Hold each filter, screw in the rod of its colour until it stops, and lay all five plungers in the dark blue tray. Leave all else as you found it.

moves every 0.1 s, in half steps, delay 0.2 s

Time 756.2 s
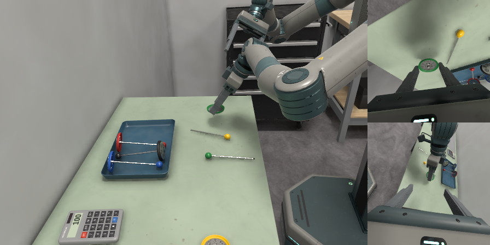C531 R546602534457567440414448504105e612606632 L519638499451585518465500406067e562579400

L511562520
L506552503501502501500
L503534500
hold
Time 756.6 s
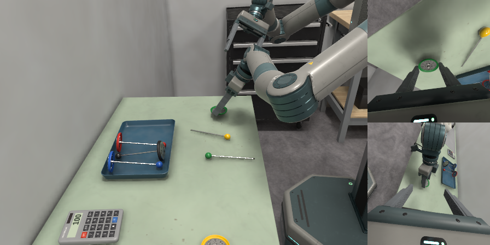C531 R546602534457567440414448504105e612606632 L522648508452585521460500408067e560585409

hold
L503500500
hold
hold
L501498499
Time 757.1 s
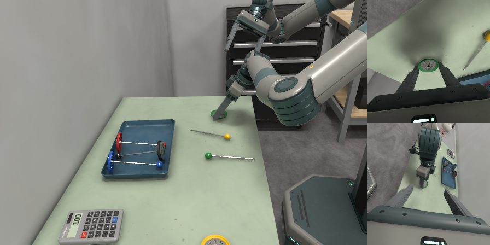C531 R546602534457567440414448504105e612606632 L523651508451585522459500409067e562587409

hold
hold
L500498497
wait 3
L501498499500500500521
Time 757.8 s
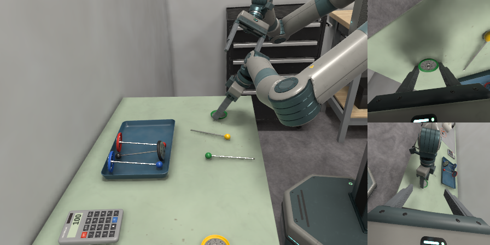C531 R546602534457567440414448504105e612606632 L522651507451585522459500409067e562587409

hold
hold
hold
R500500497500500500483 L503494500
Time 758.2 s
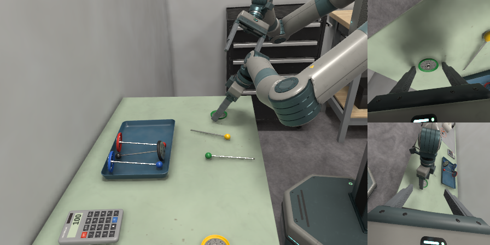C531 R546602534457567440414448504105e612606632 L522651507451585522459500409088e562587408

R493514490496508496500 L503478500
R482532475489516491500e508540465 L503458494500498500460
R467564454476532481500e517570434 L502440468500496497460
R451590434468544472500e526594406 L504436435499492493460
R440610419461552468500 L504454391497488489478
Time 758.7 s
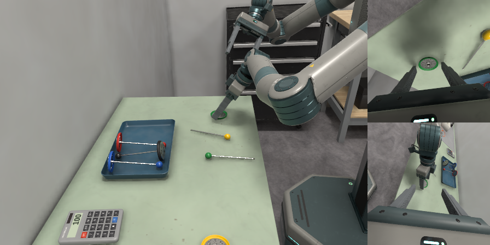C531 R545605532456567440414450508088e612609630 L522648507451585522460500409068e561586408

R434618413458556465500 L506476359496484484500
R433620415457556466500 L507494339496480484500
R437614419457554466500 L509500332495480483500
R449594435464544474500 L509502332495478483500
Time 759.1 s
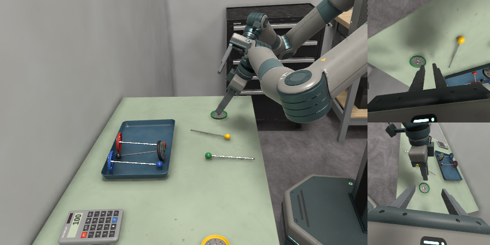C531 R535621520451563439413471540088e617624613 L523640492455587518465501406026e565578396

R464568454474534481500 L509500332495478483500
R479538475485520490500 L507500333495478483500
L508500340495480486500
L508500369495484489500
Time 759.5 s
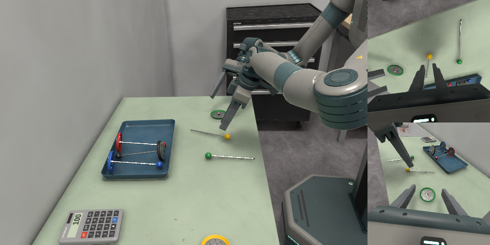C531 R526638508446558439424497565088e624636594 L524640464462592511477502403026e577570377

L507500405496488493500
L504498449497492494500
L502498479
hold
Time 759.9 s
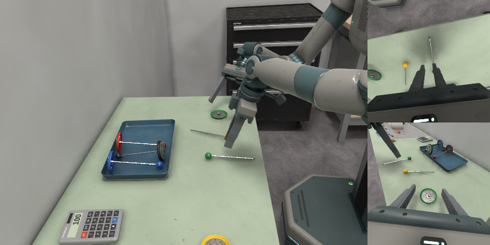C531 R524641507445558440427501568088e625637591 L525641440468595505487501401026e589564365

hold
hold
hold
hold
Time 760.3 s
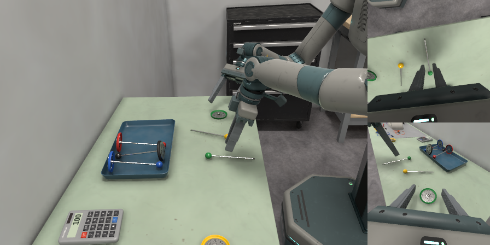C531 R524641507444558440427500568088e625637591 L525641437469595504489500401026e591563364

hold
L504498504
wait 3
R499510499 L501512501
R493524496 L501526501499500501500e494506506
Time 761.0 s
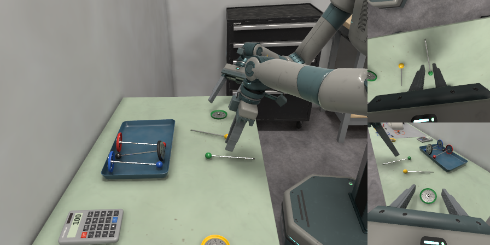C531 R524641507444558440427500568088e625637591 L525641437469595504489500401026e590563364

R489540494 L503546500
R487546493 L501552499
R492540497 L503548500
R497530497500502503500 L501534501
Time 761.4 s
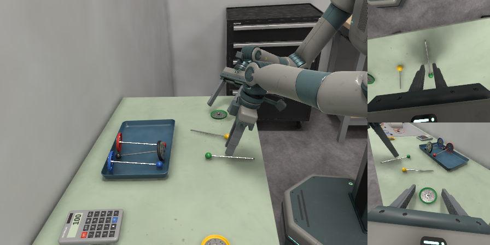C531 R523645506445558440427500568088e626637590 L525646437469595503489500401026e590564364

R500514500 L503518503
hold
R501498501500500500500
hold
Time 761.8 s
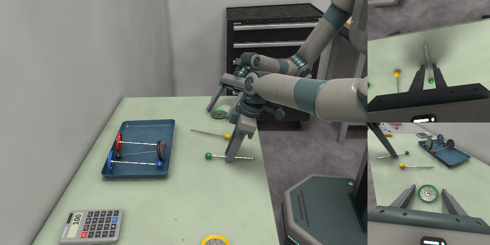C531 R522650505444557441427500569088e628639589 L525652437469595503489500401026e590567365

R501498501500500500460 L503500500500500500474
R501498501500500500460
R501498501500500500460
R503498500500500500490
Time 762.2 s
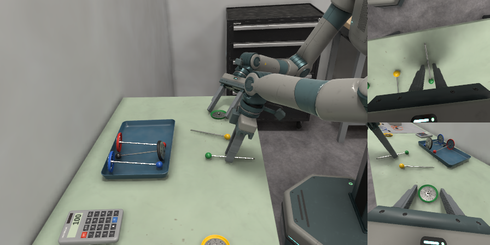C531 R522650505444557441427500569067e628638589 L525652437468595503489500401026e590567365

R503498500500500500490
R503498500500500500490
R501498501
hold
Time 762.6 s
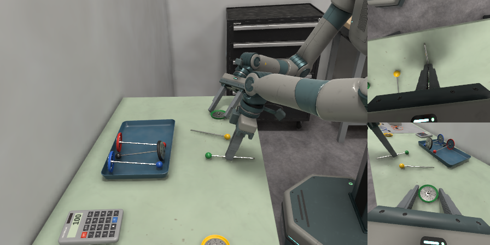C531 R522650505444558441427500569067e628638589 L525652437469595504489500401004e590567365

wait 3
R501478501 L503480500
R504456502500498503500 L501456501
R511424497498490510500 L504420507506492500500
R523408495499480520500 L507398516516482499500
R538408488500464538500e496484556 L515406530533458494500
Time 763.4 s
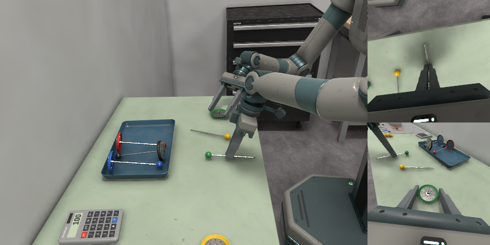C531 R522648505444557441427500569067e627638589 L525650437469595503489500401004e590566365

R553420483500450555500e511484578 L522428543551436490500
R563432479498444568500e522482593 L527452554564420483500
R563438482497446572500e520474597 L528462559570412478500
R554450484496458562500e512472582 L528464564571412471500
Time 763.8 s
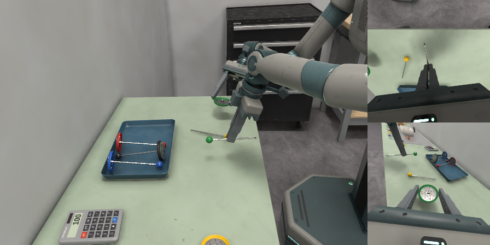C531 R527634503445548431418485555067e625636597 L527635441469594512509515402004e592561362

R541464491496470548500e506476561 L530466563572412465500
R524480496496484528500e501484535 L530466563570414458500
Re500490517 L530466560569416451500
L528464562569418445500
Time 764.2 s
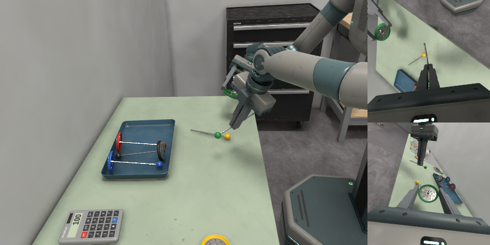C531 R536625500451528417417455533067e628632611 L531629451471590534559545432004e598560358

R503496500 L528462562569422440500
L530462560567426434500
L530462560567430428500
R501498501 L530460560563434424500
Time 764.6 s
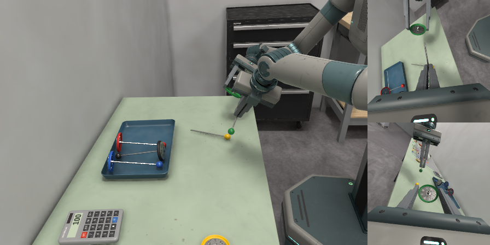C531 R537624500453524415419450531067e629631613 L536624461475579556592537488004e603560356

L531462559563438418500
L531460559560444415500e503508500
L531460559559448411500
L531460559556454405500
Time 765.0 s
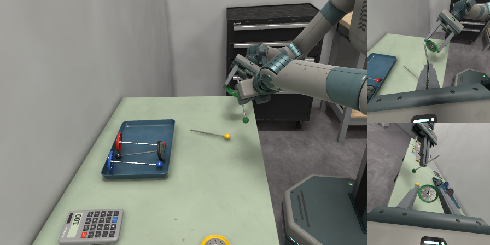C531 R537624500453524415419450531067e629631613 L540618471481564574594490533004e605561355

L532460557555460401500
L531458556553466400500
L531458556552472398500
L531458556549476395500
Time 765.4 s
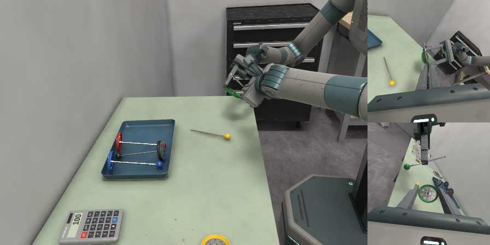C531 R537624500453524415419450531067e629631613 L545611481487545588561433543004e605563356

L533458555547482392500
L533458555544490389500
L531458553544496389500
L531458553541502389500
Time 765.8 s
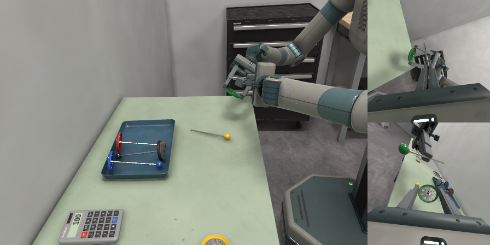C531 R537624500453524415419450531067e629631613 L550605490494523597503403523004e604570358

L530460552538508392500
L519476551532512406500
L504496551523512426500
L486522544515508455500
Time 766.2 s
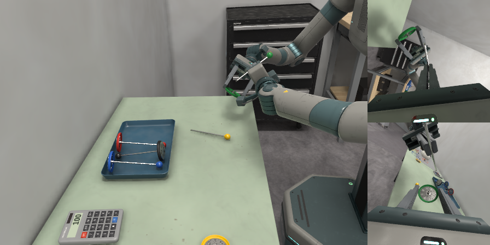C531 R537624500453524415419450531067e629631613 L555598498501500600442419501004e601579363

L475536532506504478500e468538542
L475536518
L483526508
hold
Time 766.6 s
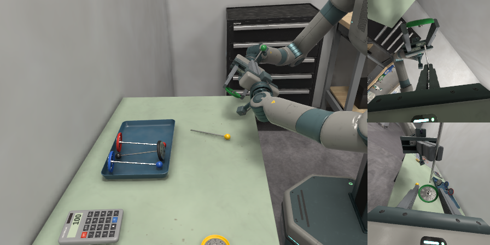C531 R537624500453524415419450531067e629631613 L554600506505487599418443497004e596588370

hold
hold
hold
L499506501
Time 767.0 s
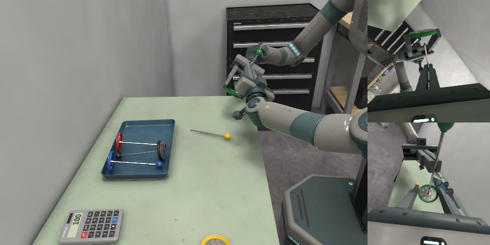C531 R537624500453524415419450531067e629631613 L551603507505488599417444497004e595590372

L496514498500500503500
L493518498
L492516497
L492514500
L494512500
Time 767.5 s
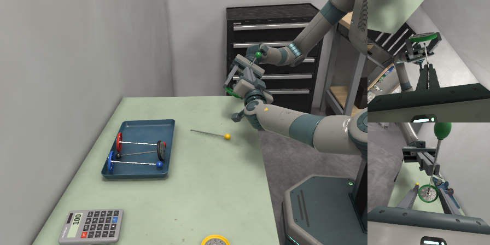C531 R537624500453524415419450531067e629631613 L550606506505488599418443497004e594591373

L499506501
L501502501497500500500
L501500501492508500500
L501500501484520498500
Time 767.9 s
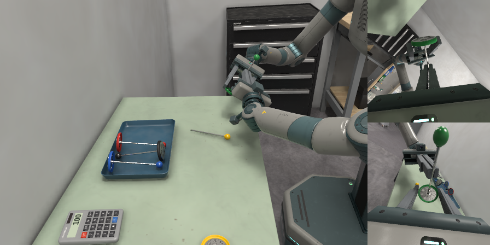C531 R537624500452524416419450531067e629631613 L549608506505487599418443497004e594592374

L501500501476536495500
L501502501468546492500
L503502503462552492500
L503502503461554493500
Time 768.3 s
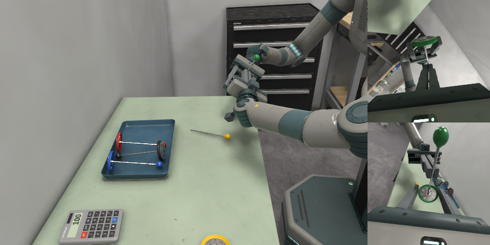C531 R537624500452524416419450532067e629631613 L549608506518496598417445513004e589587375

L504500502461554493500
L503500500462554492500
L503500500462554492500
L503500500462556492500
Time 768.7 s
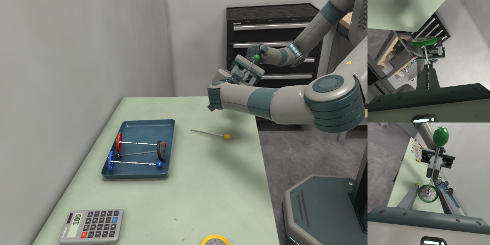C531 R537624500452524416419450532067e629631613 L549608506547515587424456549004e573576384

L503500500461556493500
L503502500461556493500
L503502500461556493500
L503502500462554492500
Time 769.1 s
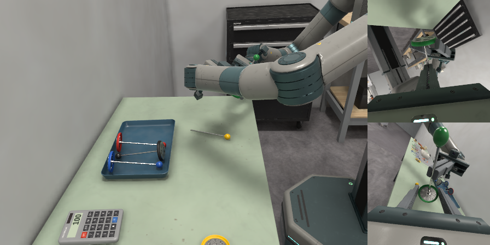C531 R537624500452524416419450532067e629631612 L549608505573528562443474578004e559569401

L503500500466548493500
L503498500473538495500
R506494500499498501500 L506494500484524498500
L510490499
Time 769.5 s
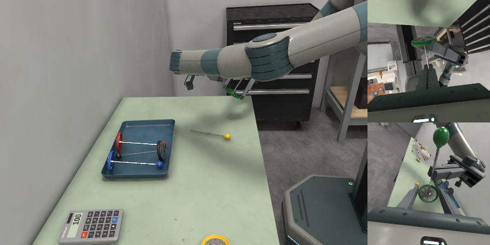C531 R537624500452525416419450531067e629631613 L549608506589534531469495595004e548564423

L510490499
hold
hold
hold
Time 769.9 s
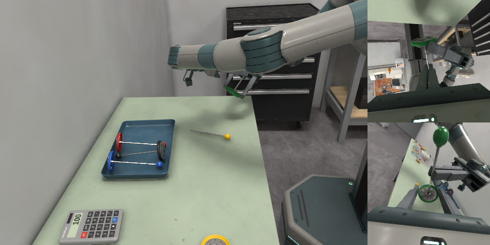C531 R537623500453523415419450531067e629631613 L550607505591535523476499597004e546562430

L504496502501500499536
hold
hold
hold
R501500499501500499500
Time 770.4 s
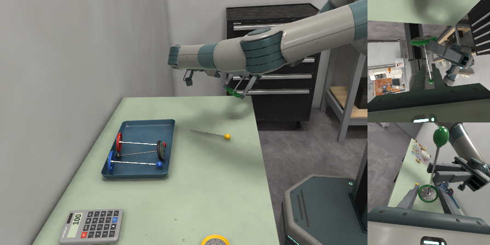C531 R537624500453524415419450531067e629631613 L550607506591535523476499597036e546562430

R499500499504500496500 L499496499503498506500
R496500498510500493500 L496492496507496513500
R490504498519502485500 L488486487515490524500e505472451
R484506498529504478500 L481482480522484532500e516466421
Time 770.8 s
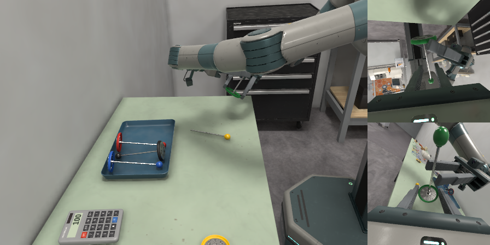C531 R537624500453525415419451531067e628631613 L550607506591535523475499597040e546562430

R480508499535506473500 L472478474525476537500
R477506499539506471500 L467478471526470539500
R477510502540506470500 L463480467522464537500
R479508501540506470500 L460484466519460534500
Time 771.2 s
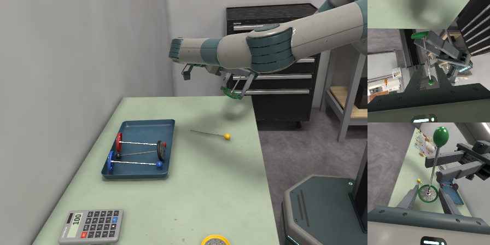C531 R534625500455541420414456526067e620628610 L547605503582546534469484594040e549557418

R477510502542506469500 L457486464515456530500
R480508502540506470500 L454488463511454526500
R479508504539506468500 L451492461505452520500
R479508504539506468500 L450496459500452517500
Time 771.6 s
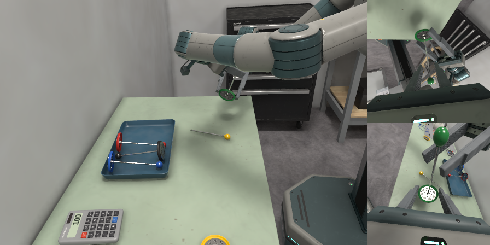C531 R530627500462565434408466520067e604619604 L540602497561556556455466583040e557553398

R479508504539506468500 L449500458495452513500
R479508504542506469500 L445504456491452508500
R480506505540506470500 L443510455487452504500
R480506505540506470500e437428414 L443516455484452498500
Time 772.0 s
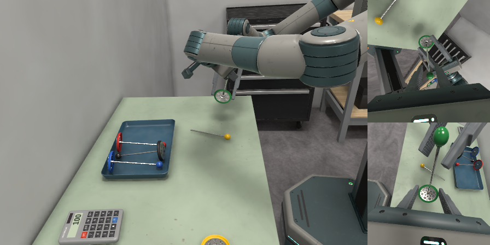C531 R526629500474584452403480517067e589607595 L531601490537560571438459567040e567551383

R482504504535506473500 L447518459479450487500
R486504502530506477500 L456518465478444471500
R491502503522504485500 L469512477477432447500
L483508488478418424500e490466507
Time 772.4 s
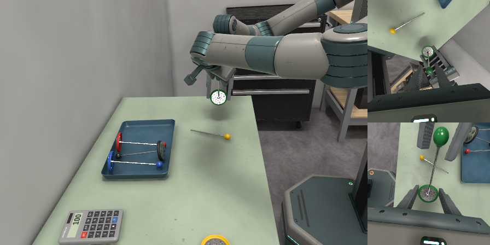C531 R522631500490596474402494517067e578595582 L522604482517566573421465551040e573548376

R500498503506500497500 L496502496480408409500
L500498500481402402500
R501496501500500500500 L503496500481400402500
L503498500483404406500
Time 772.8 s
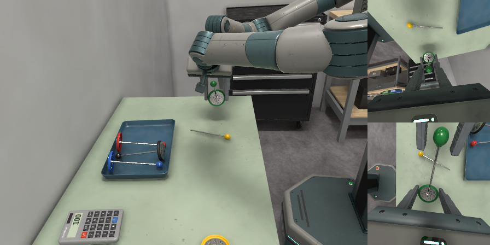C531 R521631500496599484402499518067e575590575 L517606479512570570401504513040e572543376

L504498502486424425500
L503498503490446446500
L503498503494470470500
L503498503498486486500
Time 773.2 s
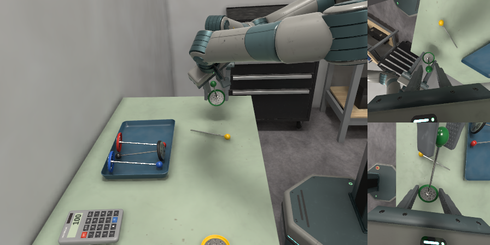C531 R521631500496599484402499518067e575589575 L517606479511571570425552459040e572538377

hold
hold
hold
L501498501500500500460
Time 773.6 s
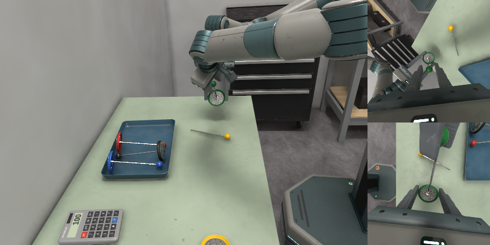C531 R521631500496599484402499518067e575589575 L517606479512571570439561449040e572536378

hold
hold
hold
L504496502502518520500
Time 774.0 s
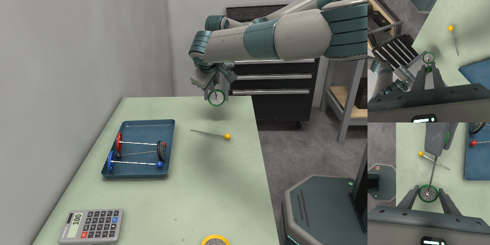C531 R521631500496599484402499518067e575589575 L517606479512571570440561449020e572536378

L504496502509552553500
R504498502499498499500 L504496502513582584500
R504498502500498497500 L503498503517600599500
R503498503499496496500 L503498503517604602500
L501498501519606604500
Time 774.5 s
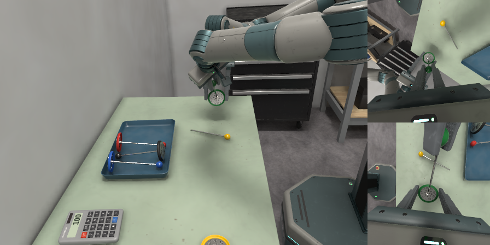C531 R521631500496599484402499518067e575589575 L517606479512571570417545468020e572539377

R503498503499496496500 L503498500517606605500e499528501
L503498500517606605500
R504496502500496497500 L504496502517606605500
R503496503500498497500 L504496502517606605500
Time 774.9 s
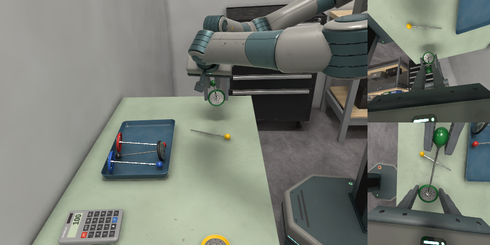C531 R521631500499599483401502516067e574589574 L517606479512571570405488528020e573545376

R503498503499496496500 L503498500517606605500
L503498500517606605500
R503498503499498496500 L503498500517606605500
R503498503500498497500e496486496 L503498500517606605500
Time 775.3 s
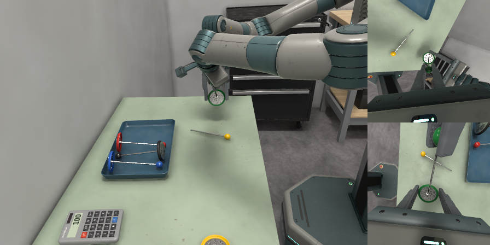C531 R521631500501599483401503514067e574588574 L517606479512571570460439568020e573549376

R503498503500498494500e493478498 L503498500517606605500
R503498503500498494500e490472501 L503498500517606605500
R503498503499498496500e490478501 L503498500516606606500
R503498503499498496500 L501496501516606606500
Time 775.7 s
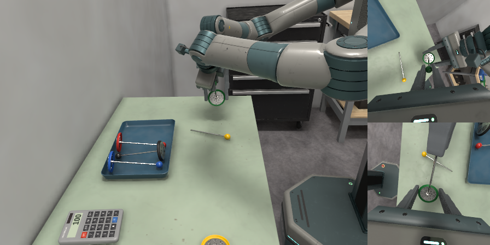C531 R521631500503598483401505512067e573587574 L517606479512570570545433560020e574555376

R503498503499498496500 L504498502516606606500
R503498503499498496500 L504498502517606605500
R503498503499498496500 L503498500517606605500e498522507
R503496503499498496500 L503496500517606605500
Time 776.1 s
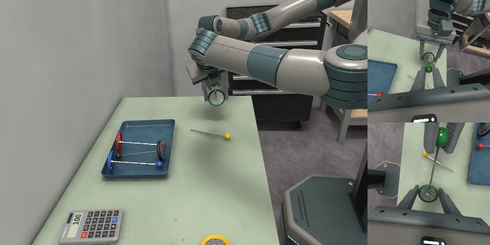C531 R521631500506598482401508509067e572584574 L517606479512571570597476508020e574559376

R503496503499498496500 L501496501517606605500
R503498503500498497500 L503496503517606605500
R503498503500498497500 L504498502516606606500
R504498502500498497500 L503498500516606606500
